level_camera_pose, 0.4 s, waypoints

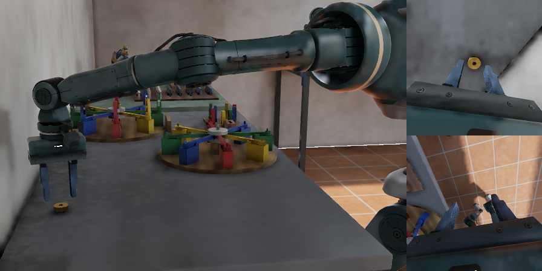R 370 248 1713, 0 100 1, 99 0 17, 69. L -298 383 1034, 1 100 0, -92 1 -40, 43. Base. Camera 427, 0 24 97, 100 0 0
R592562678500600501599500517069 L426596508501600500408501460043 B500500500

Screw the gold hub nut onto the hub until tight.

L426601509500600500403500476034
